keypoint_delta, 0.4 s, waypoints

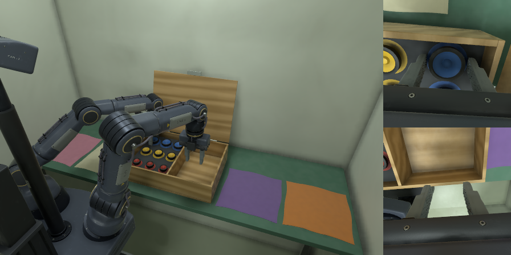R 12 652 782, 0 100 0, 94 0 -33, 48. L -198 764 1082, -9 100 3, 34 0 94, 62. Base. Camera 846, 0 54 84, 100 0 0

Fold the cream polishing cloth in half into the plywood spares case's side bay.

R500397500500501500500501500 L500397500501500500501500500 B500500500
